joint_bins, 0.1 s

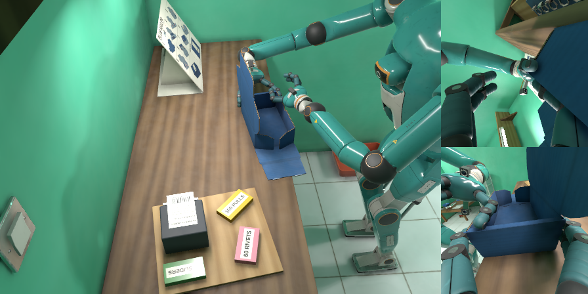R joints 65 38 -37 42 133 -87 -5, 563 -122 54, -14 96 -25, 99 12 -9, 126, tips 0 -78 143, 12 78 143, -12 79 143. L joints 61 35 -63 101 25 -7 -34, 485 -139 100, 36 -93 -11, 82 37 -43, 60, tips 0 39 145, 12 -38 147, -12 -38 147. Torso joints 452. Base. Camera 694 1060 907, 2 -73 -68, -100 3 -6

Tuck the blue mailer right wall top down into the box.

128 128 128 128 128 128 128 252 128 130 129 128 126 129 128 126 129 128 128 128 128 128 128 128 145 128 128 128 128 128 128 128 128 128 128 128 128 128
